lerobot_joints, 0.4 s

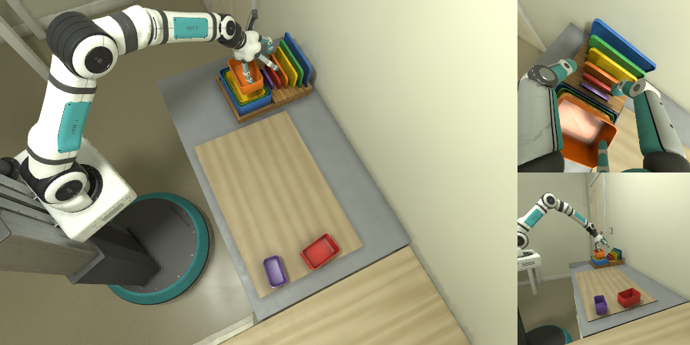R joints -2 37 88 -25 22 150, 800 -12 201, 56 -14 -82, -54 -81 -23, 148, tips 0 -74 147, 29 -9 147, 44 61 147, -59 77 143, -94 -28 142. Torso joints 733. Base. Camera 227 -546 1104, 26 23 -94, 71 -71 2
{"j1.pos": -2.1, "j2.pos": 37.1, "j3.pos": 87.9, "j4.pos": -24.6, "j5.pos": 22.5, "j6.pos": 150.2, "grip.pos": 94, "thumb_x.pos": 0.0, "thumb_y.pos": -73.8, "thumb_z.pos": 146.9, "index_x.pos": 29.5, "index_y.pos": -9.4, "index_z.pos": 146.7, "middle_x.pos": 44.4, "middle_y.pos": 61.0, "middle_z.pos": 146.6, "ring_x.pos": -58.9, "ring_y.pos": 77.4, "ring_z.pos": 142.7, "little_x.pos": -93.8, "little_y.pos": -27.8, "little_z.pos": 142.2, "t1.pos": 732.7, "forward.pos": 0.0, "left.pos": 0.0, "turn_left.pos": 0.0}

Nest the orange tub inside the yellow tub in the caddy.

{"j1.pos": -2.2, "j2.pos": 38.1, "j3.pos": 88.0, "j4.pos": -24.8, "j5.pos": 22.0, "j6.pos": 150.6, "grip.pos": 99, "thumb_x.pos": 0.0, "thumb_y.pos": -73.8, "thumb_z.pos": 146.9, "index_x.pos": 29.2, "index_y.pos": -9.3, "index_z.pos": 146.6, "middle_x.pos": 43.9, "middle_y.pos": 60.4, "middle_z.pos": 147.0, "ring_x.pos": -57.4, "ring_y.pos": 94.0, "ring_z.pos": 135.7, "little_x.pos": -103.5, "little_y.pos": -43.5, "little_z.pos": 134.4, "t1.pos": 732.7, "forward.pos": 0.1, "left.pos": -0.1, "turn_left.pos": 0.0}
